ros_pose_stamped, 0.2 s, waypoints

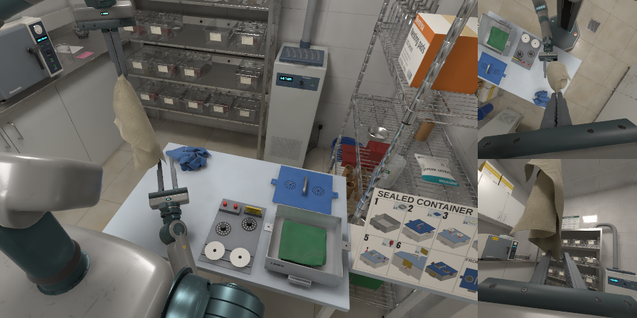R 571 154 236, 81 45 38, 48 -88 1, 31. L 553 214 582, 0 0 -100, -59 81 0, 2. Base. Camera -52 -285 912, 71 19 -68, 27 -96 2
right_pose: {position: {x: 0.5710, y: 0.1543, z: 0.2365}, orientation: {x: -0.540, y: -0.143, z: -0.804, w: 0.205}}
right_gripper: {position: 0.0307}
left_pose: {position: {x: 0.5530, y: 0.2139, z: 0.5817}, orientation: {x: -0.308, y: 0.951, z: -0.001, w: 0.002}}
left_gripper: {position: 0.0025}
base: {forward: 0.0000, left: 0.0000, turn_left: 0.000}

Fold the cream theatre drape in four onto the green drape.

right_pose: {position: {x: 0.5713, y: 0.1543, z: 0.2363}, orientation: {x: -0.540, y: -0.143, z: -0.804, w: 0.205}}
right_gripper: {position: 0.0237}
left_pose: {position: {x: 0.5528, y: 0.2140, z: 0.5818}, orientation: {x: -0.308, y: 0.951, z: -0.001, w: 0.002}}
left_gripper: {position: 0.0031}
base: {forward: 0.0000, left: -0.0002, turn_left: 0.000}
